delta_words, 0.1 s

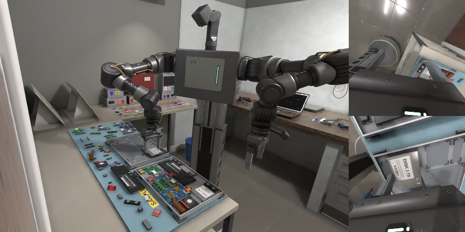R -95 519 978, 0 100 0, -79 0 -61, 69. L 340 410 707, 0 100 0, -68 0 -74, 110. Base. Camera 570, 2 32 95, 100 -5 0

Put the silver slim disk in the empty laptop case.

R down 1 close 8 L right 0 B500500500
